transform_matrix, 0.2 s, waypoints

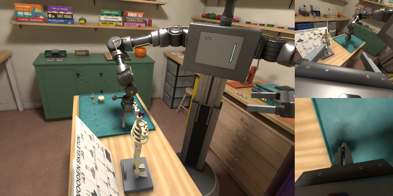R 359 -443 76, 13 -12 -98, -68 -73 0, 7. L 526 183 467, -13 -95 -28, -99 13 0, 110. Base. Camera 1179 77 726, -81 -36 -45, -44 89 8
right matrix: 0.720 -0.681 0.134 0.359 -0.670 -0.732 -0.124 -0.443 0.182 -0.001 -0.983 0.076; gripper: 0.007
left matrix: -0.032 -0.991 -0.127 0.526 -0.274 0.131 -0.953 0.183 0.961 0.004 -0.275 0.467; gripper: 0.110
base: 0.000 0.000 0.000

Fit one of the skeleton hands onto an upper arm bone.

right matrix: 0.720 -0.681 0.134 0.359 -0.670 -0.732 -0.124 -0.442 0.182 -0.001 -0.983 0.099; gripper: 0.000
